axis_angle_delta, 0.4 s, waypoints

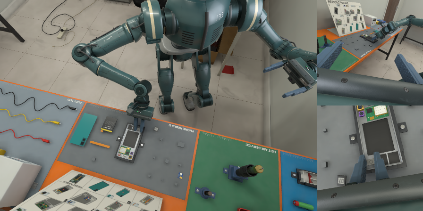R 435 -351 32, 55 -26 -79, -43 -90 0, 17. L 424 201 260, 13 -98 -12, -99 -13 -3, 110. Base. Camera 701 -282 797, -44 5 -90, 17 98 -2

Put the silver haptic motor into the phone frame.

right position: 0.0 0.0 0.0; rotation: -0.43 0.90 0.00 0.3; gripper: 3.2
base: 0.0 0.0 0.0
